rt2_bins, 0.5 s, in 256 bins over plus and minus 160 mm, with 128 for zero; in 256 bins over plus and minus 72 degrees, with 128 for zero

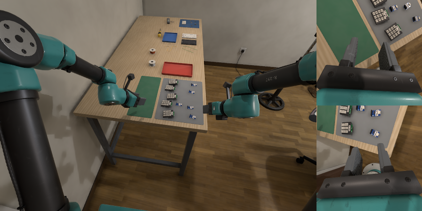R 561 -164 943, 52 45 -73, 35 -89 -30, 34. L 611 179 919, 58 -52 -63, -62 -78 8, 45. Camera 49 10 1500, 67 9 -74, 13 -99 0

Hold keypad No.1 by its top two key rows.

0 183 166 106 127 112 186 162 170 87 117 124 116 71 132
